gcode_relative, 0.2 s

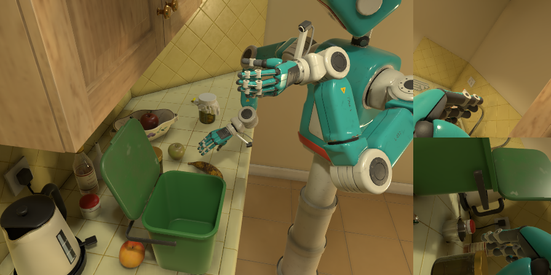R 239 -277 1065, 36 -36 -86, 93 15 32, 63, tips 10 -8 81, 14 70 82, 2 69 83, -8 70 81, -18 67 69. L 391 32 1500, 72 -70 2, -69 -72 -5, 63, tips 10 8 81, 14 -69 82, 3 -70 83, -8 -70 80, -19 -69 68. Camera 720 407 1716, -46 -67 -58, -83 56 0

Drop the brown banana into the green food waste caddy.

T1 G91 G1 X-23.5 Y-14.5 Z-31.3 A-3.7 B5.6 C1.6 S63.4
